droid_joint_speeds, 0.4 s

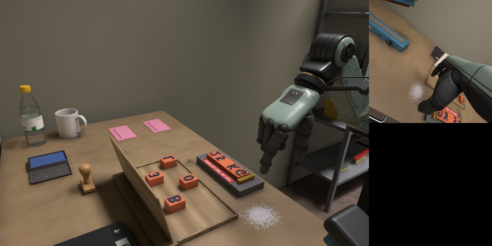R joints -22 -6 143 1 -99 -2, 422 164 153, 0 0 -100, 91 41 0, 61, tips 19 1 149, 19 111 150, 8 52 89, -14 48 79. Torso joints 757. Camera 700 665 464, -10 -92 -39, -99 10 1

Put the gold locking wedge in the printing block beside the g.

done
